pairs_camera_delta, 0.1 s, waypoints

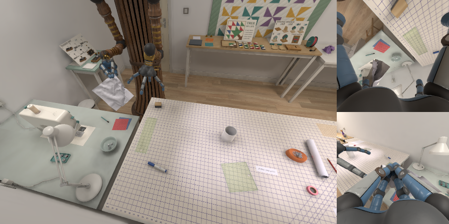R -420 -261 1003, 41 77 -49, -66 62 42, 0, tips 0 -9 183, 12 -1 184, -2 8 183, -14 1 182. L -178 -193 1072, -19 83 52, 98 21 2, 195, tips 0 137 159, 138 0 162, 0 -138 162, -138 0 162. Base. Camera 1811, -4 -65 -76

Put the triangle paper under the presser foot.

R: position x=+0 y=+0 z=+0 rotation rx=-0.2 ry=+0.0 rz=+0.0 thumb thumb_x=+0 thumb_y=+15 thumb_z=-8 index index_x=-23 index_y=+2 index_z=-11 middle middle_x=+2 middle_y=-21 middle_z=-11 ring ring_x=+19 ring_y=-1 ring_z=-11 | L: position x=+0 y=+0 z=+0 thumb thumb_x=+0 thumb_y=+1 thumb_z=+0 index index_x=+0 index_y=+0 index_z=+0 middle middle_x=+0 middle_y=+0 middle_z=+0 ring ring_x=+0 ring_y=+0 ring_z=+0 | base forward=+4 left=-11 turn_left=+0.0
